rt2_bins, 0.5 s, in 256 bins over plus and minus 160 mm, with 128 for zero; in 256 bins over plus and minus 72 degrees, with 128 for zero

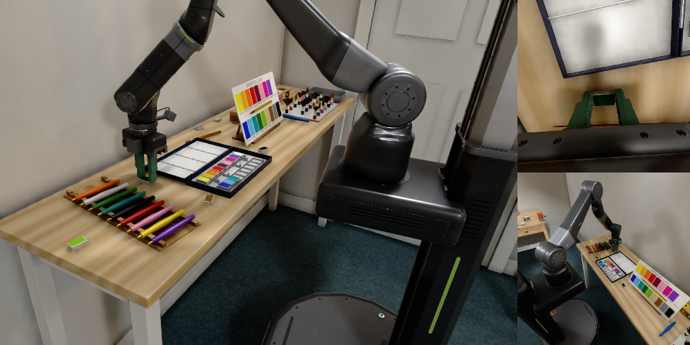R 621 89 21, 0 1 -100, -97 23 0, 31. Base. Camera 98 857 497, 24 -86 -45, -95 -31 7

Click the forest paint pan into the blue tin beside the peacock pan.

0 83 102 166 128 128 131 254 128 128 128
